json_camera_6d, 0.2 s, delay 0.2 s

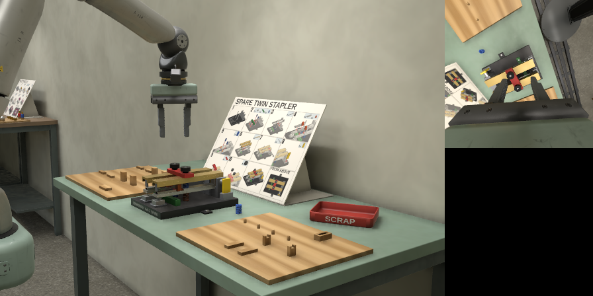R -120 -40 1320, 0 99 16, -97 4 -23, 50. Base. Camera 373, 0 -99 -16
{"arm": {"position": [-0.120, -0.040, 1.320], "rotation": [0.237, 0.152, -0.960, -0.972, 0.038, -0.233], "gripper": 0.050}, "base": [0.000, 0.000, 0.000]}

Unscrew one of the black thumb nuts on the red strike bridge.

{"arm": {"position": [-0.100, -0.020, 1.347], "rotation": [-0.447, 0.141, -0.883, -0.895, -0.065, 0.442], "gripper": 0.050}, "base": [0.000, 0.000, 0.000]}
